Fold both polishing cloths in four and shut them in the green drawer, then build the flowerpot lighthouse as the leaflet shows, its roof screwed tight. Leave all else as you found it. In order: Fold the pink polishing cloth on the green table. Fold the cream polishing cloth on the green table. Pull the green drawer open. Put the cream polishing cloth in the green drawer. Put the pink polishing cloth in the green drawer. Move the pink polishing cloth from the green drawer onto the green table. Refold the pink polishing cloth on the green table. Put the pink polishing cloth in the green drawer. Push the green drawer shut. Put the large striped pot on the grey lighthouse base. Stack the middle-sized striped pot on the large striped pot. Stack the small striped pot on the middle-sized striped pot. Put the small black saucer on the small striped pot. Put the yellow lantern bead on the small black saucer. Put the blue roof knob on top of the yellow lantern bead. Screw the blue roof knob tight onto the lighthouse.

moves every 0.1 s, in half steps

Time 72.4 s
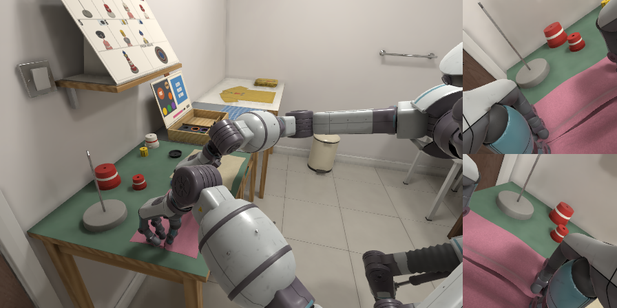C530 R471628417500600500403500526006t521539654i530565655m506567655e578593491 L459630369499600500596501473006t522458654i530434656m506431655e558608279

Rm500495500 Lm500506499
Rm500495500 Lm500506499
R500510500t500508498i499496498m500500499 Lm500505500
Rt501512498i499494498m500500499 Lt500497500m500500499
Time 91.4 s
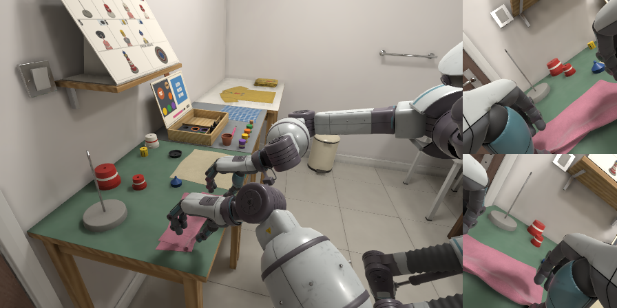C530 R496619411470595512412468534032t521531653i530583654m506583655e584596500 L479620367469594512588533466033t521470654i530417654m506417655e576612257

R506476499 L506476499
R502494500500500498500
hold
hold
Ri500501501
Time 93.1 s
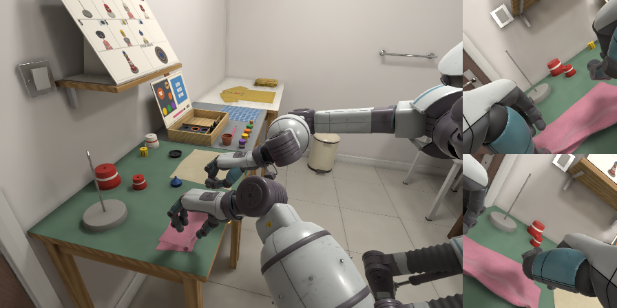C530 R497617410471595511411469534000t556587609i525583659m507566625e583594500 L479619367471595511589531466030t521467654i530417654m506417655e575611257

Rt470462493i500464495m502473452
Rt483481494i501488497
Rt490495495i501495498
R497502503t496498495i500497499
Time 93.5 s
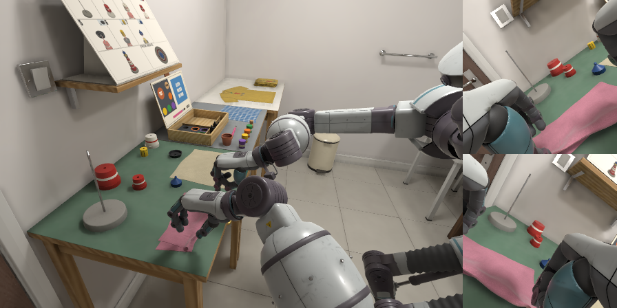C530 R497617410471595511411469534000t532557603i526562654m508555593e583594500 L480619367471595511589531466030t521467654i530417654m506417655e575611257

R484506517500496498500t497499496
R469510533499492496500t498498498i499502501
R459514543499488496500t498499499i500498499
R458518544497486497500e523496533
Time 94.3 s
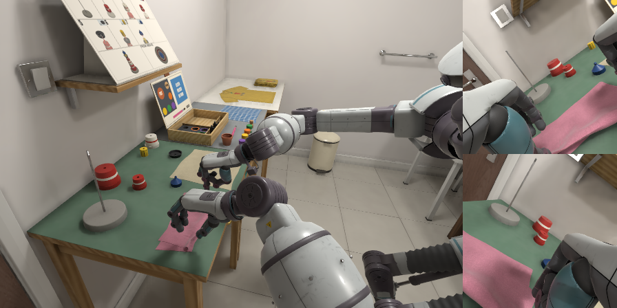C530 R485625422474596508407473524000t529554600i526559653m508555593e589595507 L480619367471595511589531466030t521467654i530417654m506417655e575611257

R497520503
hold
hold
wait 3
R500502500
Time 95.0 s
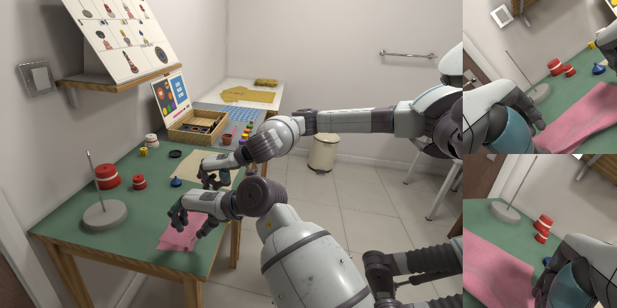C530 R485627422474596508407473524000t529554600i526559653m508555593e590597507 L479619367471595511589531466030t521467654i530417654m506417655e575611257

R500504500
hold
hold
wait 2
R500502500
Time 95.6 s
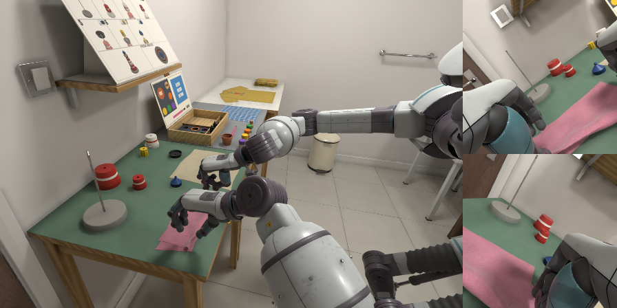C530 R485627422474596508407473524000t529554600i526559653m508555593e590597507 L480619367471595511589531466030t521467654i530417654m506417655e575611257

R500504500
hold
R500502500
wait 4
R500502500
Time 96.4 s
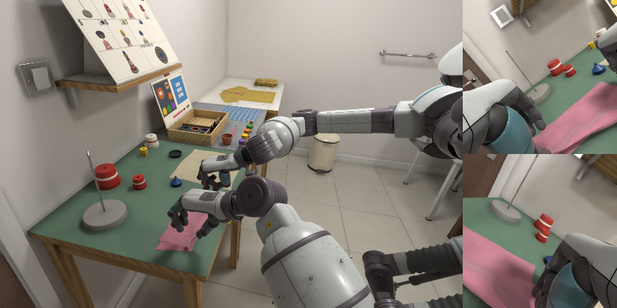C530 R485628422474596508407473524000t529554600i526559653m508555593e590597507 L480619367471595511589531466030t521467654i530417654m506417655e575611257

hold
R500504500
hold
hold
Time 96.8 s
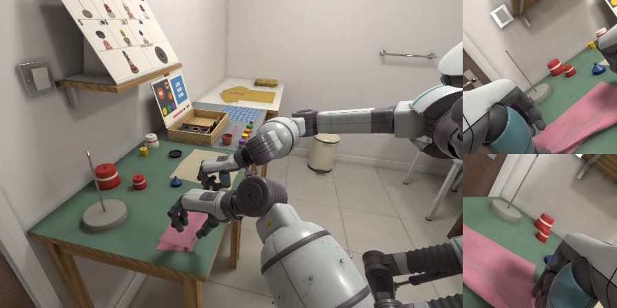C530 R485629422474596508407473524000t529554600i526559653m508555593e590598507 L480619367471595511589531466030t521467654i530417654m506417655e575611257

hold
hold
R500502498
hold
R500504500
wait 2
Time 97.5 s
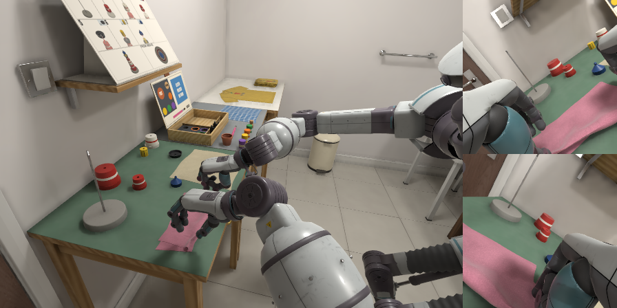C530 R485629422474596507407473524000t529554600i526559653m508555593e590598507 L480619367471595511589531466030t521467654i530417654m506417655e575611257

hold
R498502500i499502501
R490502501i499503501
R482502501
R477502500i500502500
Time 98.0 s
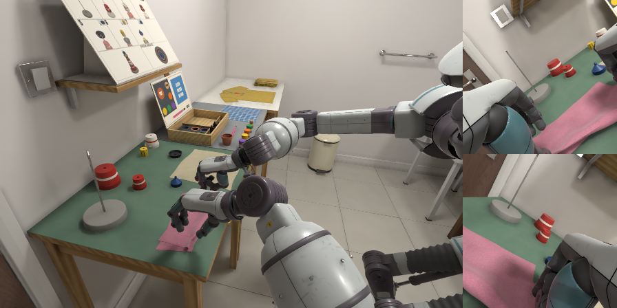C530 R482629422474596507407473524000t529554600i526561654m508555593e590598506 L480619367471595511589531466030t521467654i530417654m506417655e575611257

R476502502
R478502502i500499500
R480504501i499502501
R487502499i499502500
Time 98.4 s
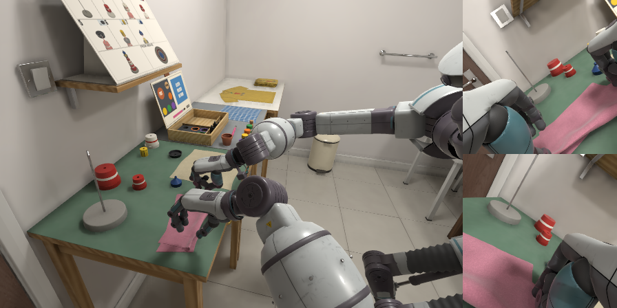C530 R478629422474596508407473524000t529554600i526560654m508555593e588598504 L480619367471595511589531466030t521467654i530417654m506417655e575611257

hold
hold
hold
Ri499503501 Li500499500
Lt518492500i501487502m500494502
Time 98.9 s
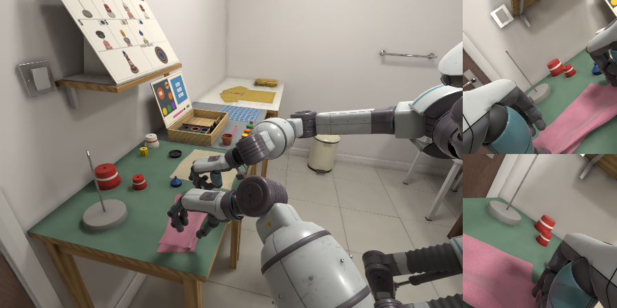C530 R478629422474596508407473524000t529554600i526560654m508555593e588598504 L480619367471595511589531466031t522467654i530416654m506417655e575611257

Lt549471490i503457498m499466505
Ri500501500 Lt563447472i505428482m499426495
Lt547430452i506427469m500410475
Ri500499500 Lt506428444i505450470m501435473
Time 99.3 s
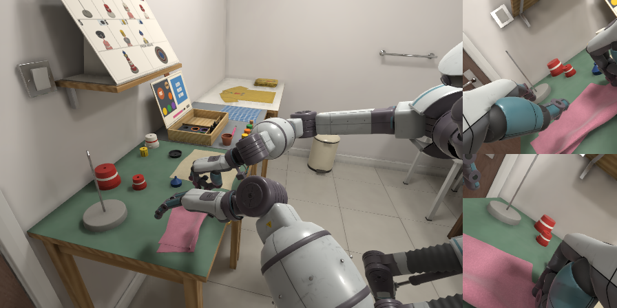C530 R478629422474596507407473524000t529554600i526560654m508555593e588598504 L480619367471595511589531466051t590409620i535340635m505334646e575611257

Ri500501500 Lt490452461i503476481
Ri500501500 Lt492480482i501495496m501488489
Ri500499500 Lt498500501i496509509m500503502
Ri500498499 Lt497519514i489547530m499547522
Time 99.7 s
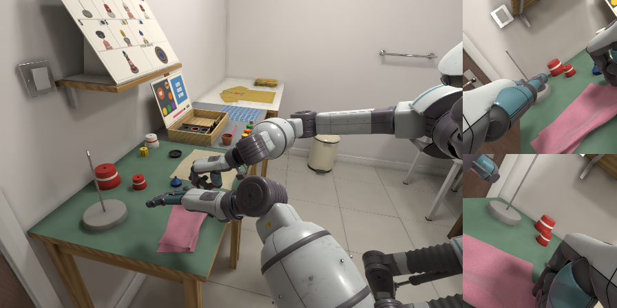C530 R478629422474596508407473524000t529554600i526561654m508555593e588598504 L480619367471595511589531466031t580377595i535332630m506319634e575611257

R500502500i500498500 Lt484535518i489586532m500607508
Lt468549510i494601518m502617464
Ri500497499 Lt460552495i498567503m503580440
Ri500499500 Lt469537491
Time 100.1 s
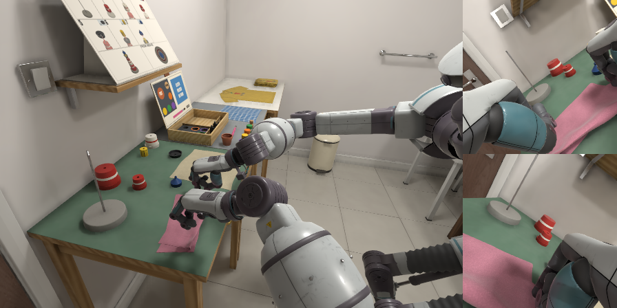C530 R478629422474596507407473524000t529554600i526559653m508555593e588598504 L480619367471595511589531466000t545430607i526436655m508444603e575611257

Lt480521492i500507498
Lt488506494i500498501m500501495
Lt489506496i499497501
Ri500501500 L499500502501502498500t490507496i499496499
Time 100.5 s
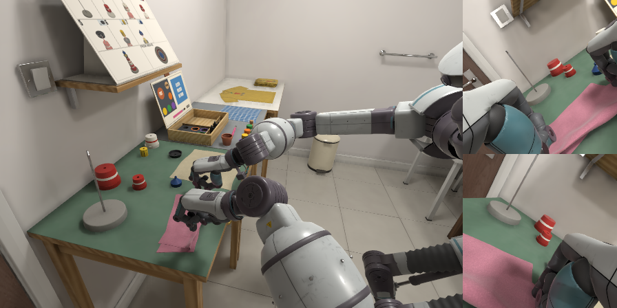C530 R478629422474596507407473524000t529554600i526559653m508555593e588598504 L480619367471595511589531466000t542440607i526442653m508446594e575611257

L491502515505506495500t491506497i499494500
L481502532510510491500t494503498i499496499
Ri500499500 L471506549517516487500t496503497i499494501
Ri499500500 L465506558521520484500i499494502
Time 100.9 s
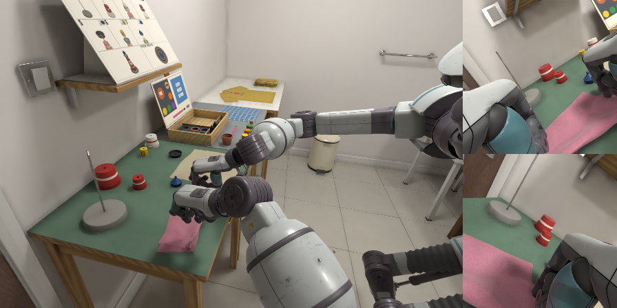C530 R478629422474596508407473524000t529554600i526559653m508555593e588598504 L476620375480595522587528460000t532446603i525437652m508446593e572612262

Ri500499500 L464506561522522482500t497501497i500502500
Ri500501500 L464506563524522481500i500504500
L463508563525522483500
L463508563523522484500t500499499i499498502
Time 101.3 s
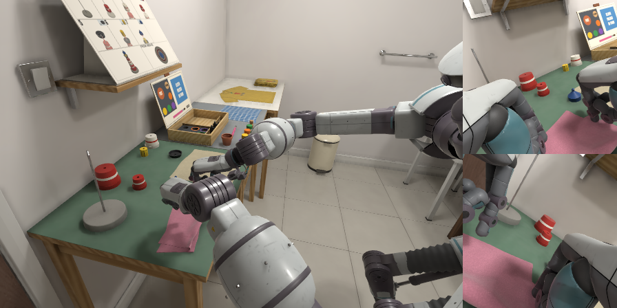C530 R478629422474596508407473524000t529554600i526559653m508555593e588598504 L469621389498592540583524450000t530446601i526439653m508446593e565615273

L463508563523522484500i500499501
Ri499502500 L463508563523522484500i500501500
L464510561523520484500i501504499
Ri499503501 L469510557521518484500i501505499e469506574
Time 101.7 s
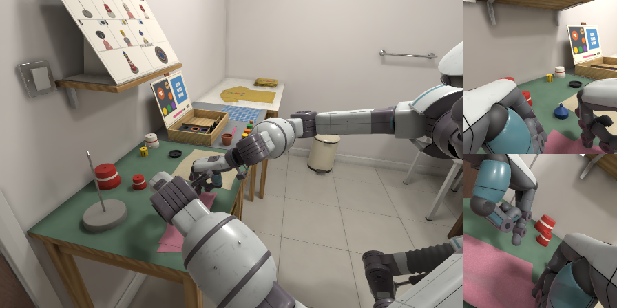C530 R478629422474596508407473524000t529554600i526559653m508555593e588598504 L462622403517583553578522441000t530445600i526439654m508446593e557618289

L477514549515514488500
L485520539509508494500i500501500
L491524531503504497500
Ri500501500 L495526528502502500500
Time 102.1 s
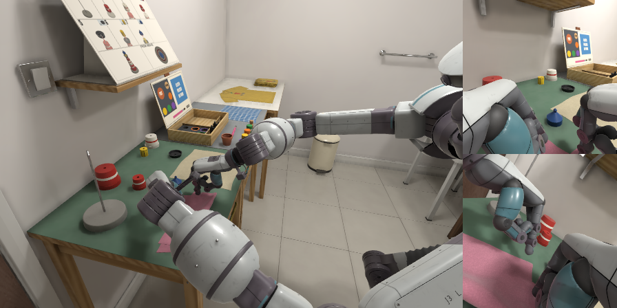C530 R478629422474596508407473524000t529554600i526561654m508555593e588598504 L459626412524579556575522437000t530446600i526440654m508446593e554619300

L498528523
Ri499500500 L499526521
Ri499501500 L499514511
hold
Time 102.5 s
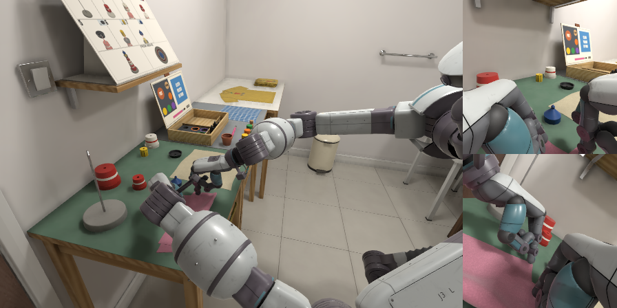C530 R478629422474596507407473524000t529554600i526560654m508555593e588598504 L459631415524579557575522437000t530446600i526440654m508446593e554621304

L500500500
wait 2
L500504500
L500506500
L500506500
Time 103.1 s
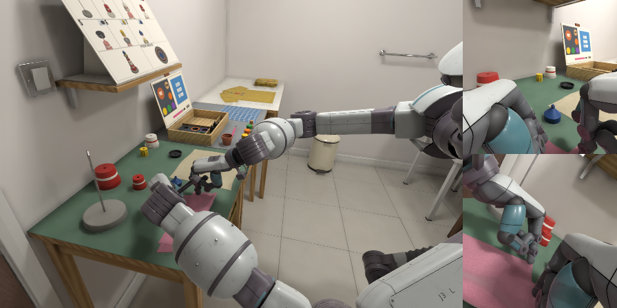C530 R478629422474596507407473524000t529554600i526560654m508555593e588598504 L459631415524579557575522437000t530446600i526440654m508446593e554621304

L500506500
Ri499502501 L500506500
L500506500
Ri500501500
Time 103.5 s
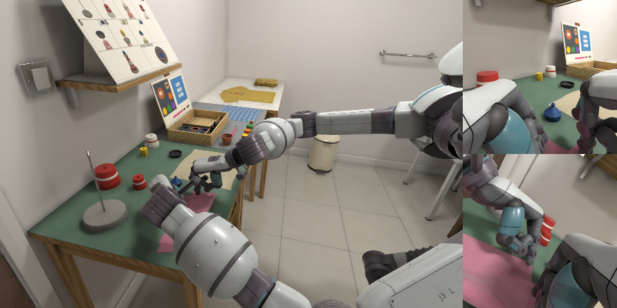C530 R478629422474596507407473524000t529554600i526561654m508555593e588598504 L459632415524579557575522437000t530446600i526440654m508446593e554622304

hold
hold
Ri500498500 L500504500
L500506500
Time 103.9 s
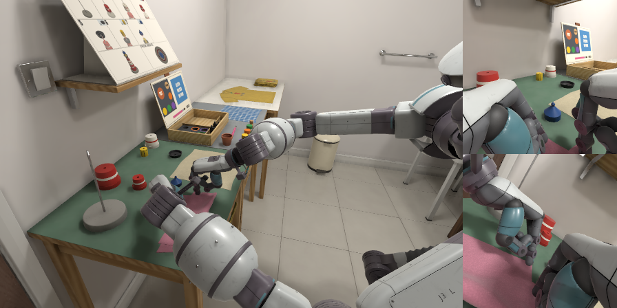C530 R478629422474596508407473524000t529554600i526561654m508555593e588598504 L459632415524579557575522437000t530446600i526440654m508446593e554622304

L498508500
hold
hold
Ri500499499
hold
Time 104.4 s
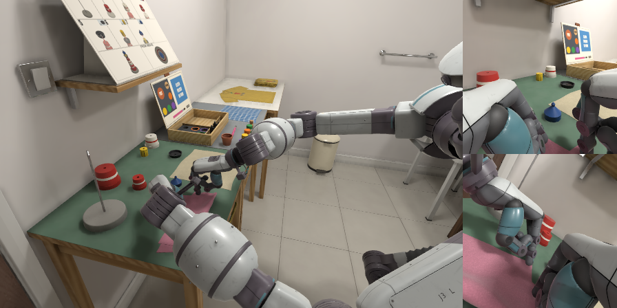C530 R478629422474596508407473524000t529554600i526560654m508555593e588598504 L459632415524579557575523437000t530446600i526441654m508446593e554622304

hold
Ri500496499 Li499500500
R494502500
R483504498 L500508500
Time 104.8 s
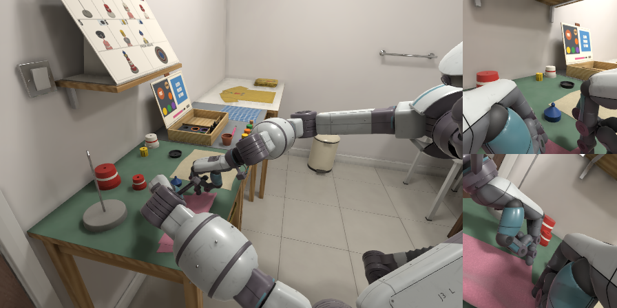C530 R478629422474596508407473524000t529554600i526557653m508555593e588598504 L459632415524579557575523437000t530446600i526440654m508446593e554622304

R476504496i500497499
R474504496i500500499
R475504498
R475504498
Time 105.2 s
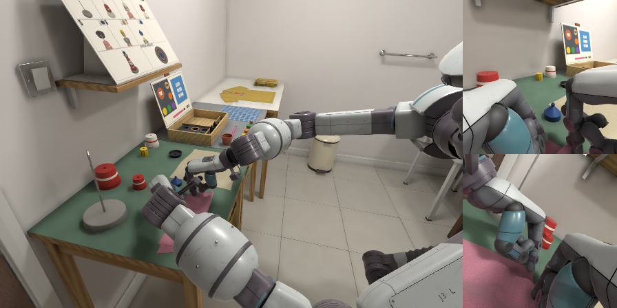C530 R473629422474596507407473524000t529554600i527554651m508555593e586598501 L459632415524579557575523438000t530446600i526440654m508446593e554622304

R481502497i500500501
Ri500499500
R496504501i500497499
Ri500498499
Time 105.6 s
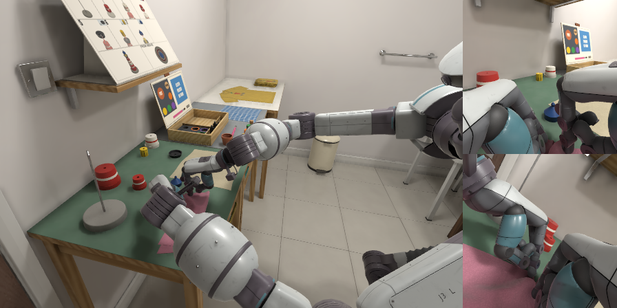C530 R471629421474596507407473524000t529553600i526557653m508555593e585598499 L459632415524579557575523437000t530446600i526440654m508446593e554622304

Ri500498498
hold
R495504503
R487504507i500499499
R482504511
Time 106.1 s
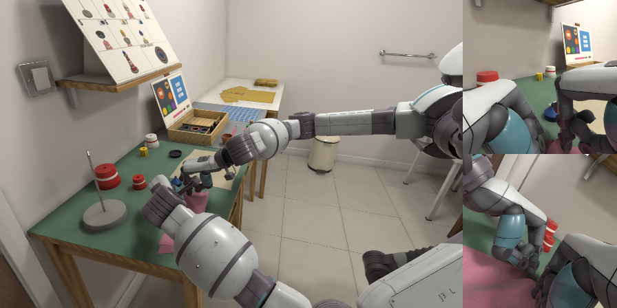C530 R469629422474596507407473524000t529553600i526556652m508555593e584598499 L459632415524579557575523438000t530446600i526440654m508446593e554622304

R482504511i500500499
R482504511
R482504511
R487504507i500501500
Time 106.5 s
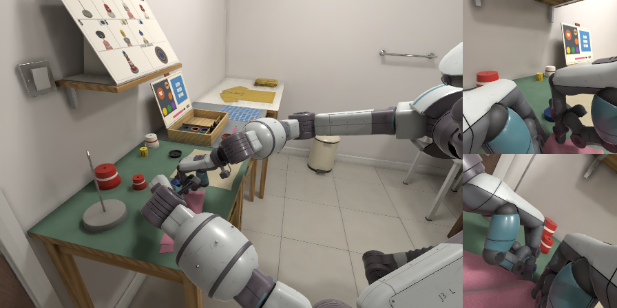C530 R466629424474596507407473524000t529553600i526556652m508555593e584597499 L459632415524579557575523438000t530446600i526440654m508446593e554622304

R493504504
hold
Ri499502500
Li500501499
Ri499502501
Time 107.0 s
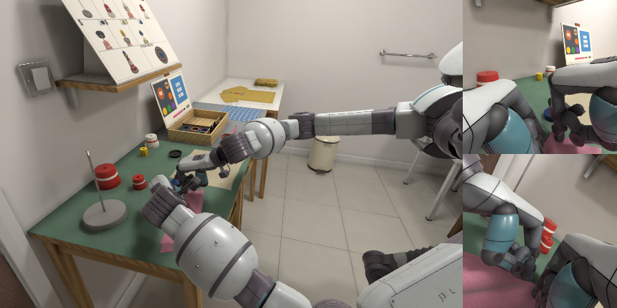C530 R465629424474596507407473524000t529553600i526557653m508555593e584597498 L459632415524579557575523438000t530445600i526440654m508446593e554622304

R506504500i499503501
R518504499i499503501 Li499498501
R529504499i499502501 Li500502500
R535504499 Li499498501
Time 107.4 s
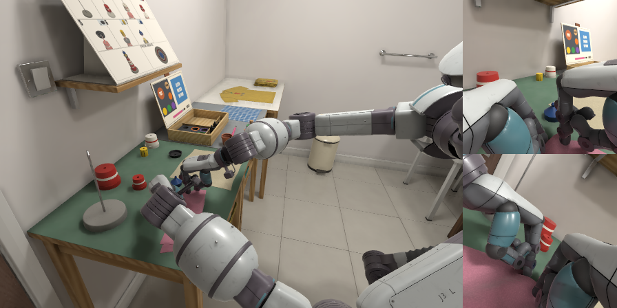C530 R470629424473596507407472524000t529554600i526561654m508555593e585598500 L459632415524579557575523438000t530445600i526440654m508446593e554622304

R535504499 Li500503499
R534504497
R532504498
R531504498i500498499
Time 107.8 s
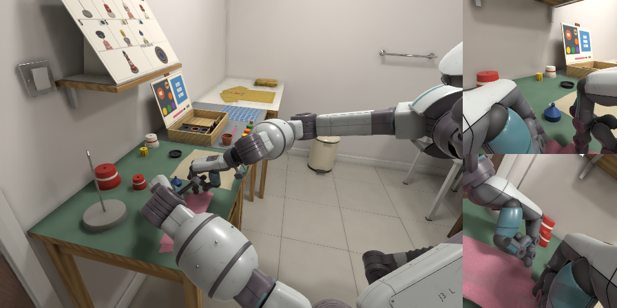C530 R477629423473596507407472524000t529554600i525562654m508555593e588600503 L459632415524579557575523438000t530446600i526440654m508446593e554622304

R523504500
Ri500498499
R502504500i500497499
Ri501496499
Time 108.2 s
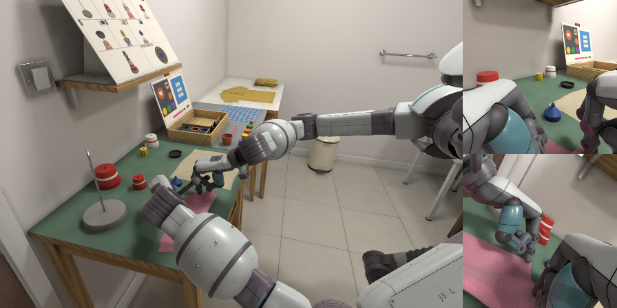C530 R479629423473596507407472524000t529554600i526560654m508555593e589601504 L459632415524579557575523438000t530446600i526440654m508446593e554622304

Ri501496498
hold
Ri500498499
Ri500499499
Ri500497499 Li500502499
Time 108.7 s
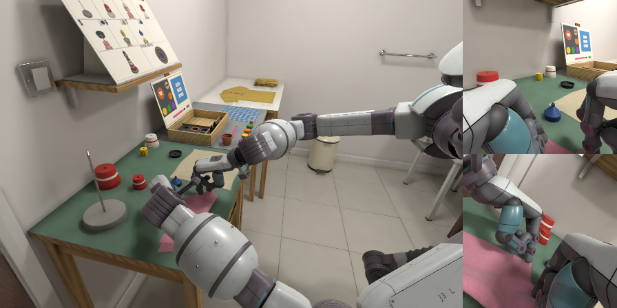C530 R480629423474596507407473524000t529554600i526557652m508555593e589601504 L459632415524579557575523438000t530446600i526440654m508446593e554622304

R500494500i501496498 L500492498
R500484500i501495498 L500472494498498500500
R496474499i500498500 L501464473493490504500i500499500
R493470496i499505503e491480498 L504472443486482510500i500499500
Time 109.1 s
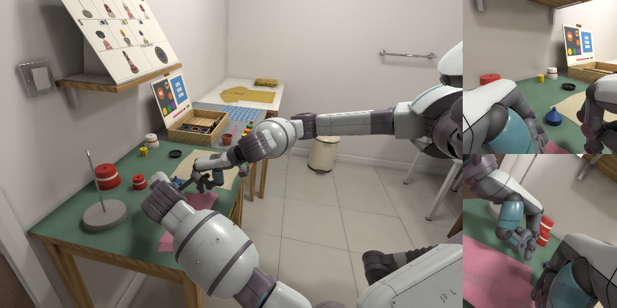C530 R479627423474596508407473524000t529554600i527553650m508555593e589600504 L459628413521580556576522439000t530445600i526442653m508446593e554620301

R485478491i499506503 L507484422481478513500i500500501
R476490488i499504501 L508490411479476514500i500502500
R472500487498498500500 L506494412477474514500
R470500489 L506496412477474514500i500501500
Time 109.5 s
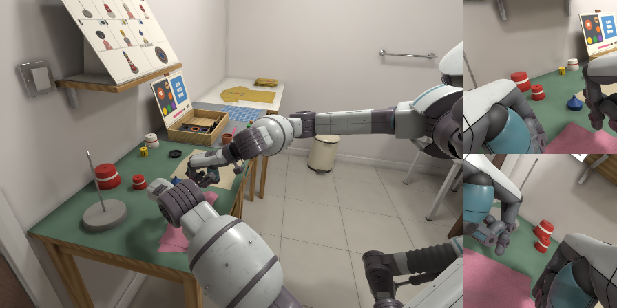C530 R475624421474596507407473523000t529554600i526559653m508555593e586597501 L460626394503589545584522450000t530445600i526442653m508446593e560616283

R473500490500500500500i500501500 L507494414477474514500i500499500
R474498488 L506494412477474516500i500498501
R472500489i500502501 L505496414477474514500
R472502487 L504498418479476514500e524480450
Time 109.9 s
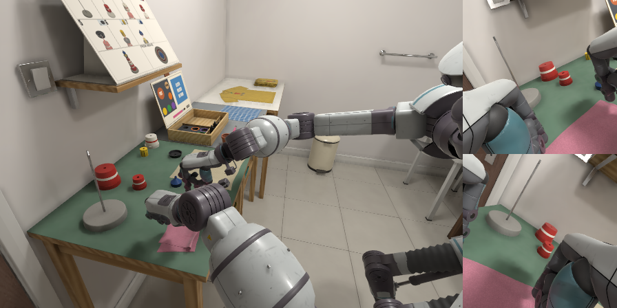C530 R469624418474596507407473523000t529554600i526559653m508555593e583597497 L460624375485595528590525464000t530446600i526440654m508446593e566613270

R477508489i500501500 L504506433482482511500
R482514492e493498489 L504516450487488507500
R488520493 L502524468493492504500
R491520496 L501528481496496501500
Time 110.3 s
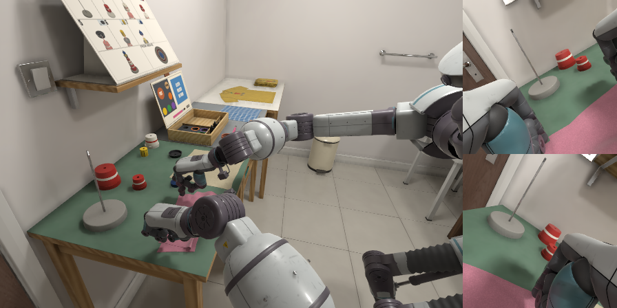C530 R465626416474596507407473523000t529554600i526559653m508555593e581597493 L461627363477596517592527471000t530446600i526440654m508446593e571611262

R498516499 L501524489
Ri499502501
R500502500
Ri500501500
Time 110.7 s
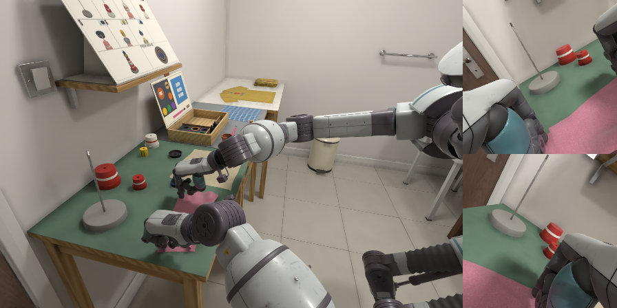C530 R464628416474596507407473524000t529554600i526560654m508555593e581598493 L461630361477596517592527471000t530446600i526440654m508446593e572612262

hold
R502502500 L500502500
R506504500499498502500 L500504498
R506504500
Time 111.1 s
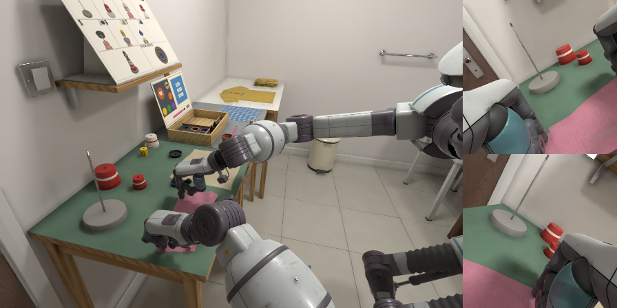C530 R465629416473596506407472523000t529554600i526559653m508555593e581599493 L461630361477596517592527471000t530446600i526440654m508446593e572612262

R504504501500500500500i499502501 L500500498500500502500
L500500500
Ri500501500
hold
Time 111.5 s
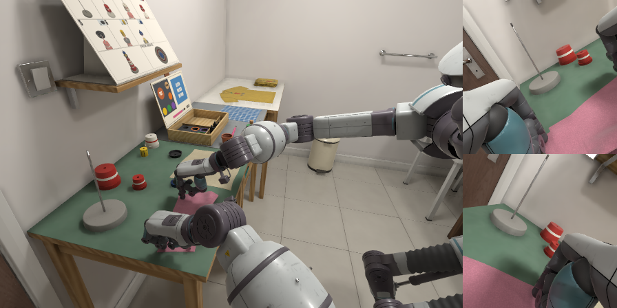C530 R465629416473596506407472523000t529554600i526559654m508555593e581599494 L461631361476596517592528471000t530446600i526440654m508446593e573613261

L500502500
R500504500 L500504500
R500506500i499502501 L500506500
R500506500 L500508500
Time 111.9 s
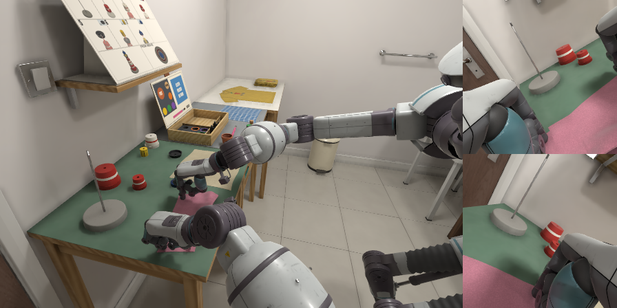C530 R465629416473596506407472523000t529554600i526559654m508555593e582599493 L461631361476596517592528471000t530446600i526440654m508446593e573613261

R500506500
Ri500501500 Li500501500
hold
Ri499500500
Ri500501500
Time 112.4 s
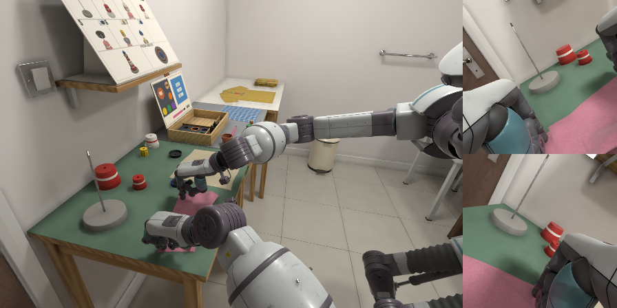C530 R465629416473596506407472523000t529554600i526560654m508555593e582599493 L461631361476596517592528471000t530445600i526440654m508446593e573613261

R512506497 L510508498
R528506495 L522508496i500502499
R539506492i500501500 L531508492
R545506491 L535508491i500503499
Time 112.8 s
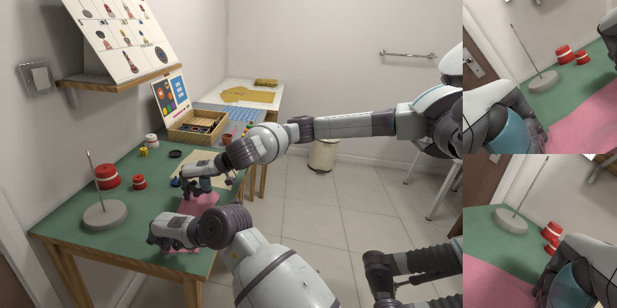C530 R470629415473596506407472523000t529554600i526560654m508555593e583601495 L465631360476596517591528471000t530445600i526440654m508446593e575613259

R545506491i499502501 L535508491i500503499
R545508491 L535508491
R545508491 L535508493i500503499
R545506491i500499500 L537508491
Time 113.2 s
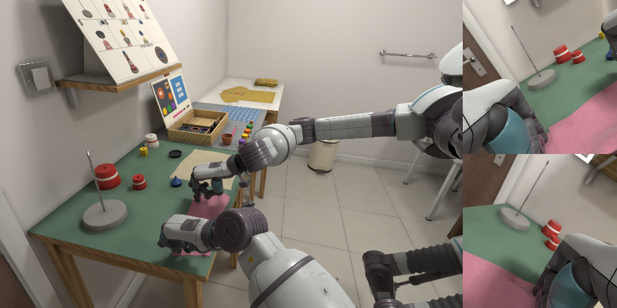C530 R480629413472596506407471523000t529554600i525562654m508555593e586604498 L472631359476595517591528471000t530445600i526440654m508446593e580612254

R545508491i500498499 L535508491
R545508491 L535508491
R545508491i500496499 L535508491
R545508491 L535508491
